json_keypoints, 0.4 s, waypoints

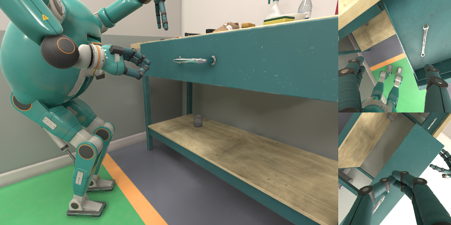R 441 -361 570, 65 73 -18, -38 53 76, 0, tips 0 -6 144, 12 2 146, -12 2 146. L 493 -67 723, 11 19 -97, 16 -97 -17, 126, tips 0 76 146, 12 -74 146, -12 -74 147. Camera 525 -944 599, -2 95 -30, 100 1 -3
{"right": {"points": [362.0, -448.7, 591.4, 444.4, -365.8, 562.4, 436.7, -355.3, 577.6], "thumb": [0.0, -6.3, 144.3], "index": [11.5, 2.3, 146.1], "middle": [-11.5, 2.3, 146.1]}, "left": {"points": [479.6, -90.4, 839.7, 505.0, -138.1, 710.1, 481.8, 3.8, 735.5], "thumb": [0.0, 75.6, 145.8], "index": [11.5, -74.0, 146.4], "middle": [-11.5, -73.8, 146.6]}}

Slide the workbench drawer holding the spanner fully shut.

{"right": {"points": [402.2, -400.6, 575.9, 493.6, -323.8, 560.1, 485.0, -313.2, 574.7], "thumb": [0.0, -5.8, 144.1], "index": [11.5, 1.6, 145.9], "middle": [-11.5, 1.6, 145.9]}, "left": {"points": [479.9, -90.6, 839.8, 505.2, -138.3, 710.2, 482.0, 3.7, 735.7], "thumb": [0.0, 75.4, 145.3], "index": [11.5, -74.2, 146.3], "middle": [-11.5, -73.9, 146.3]}}
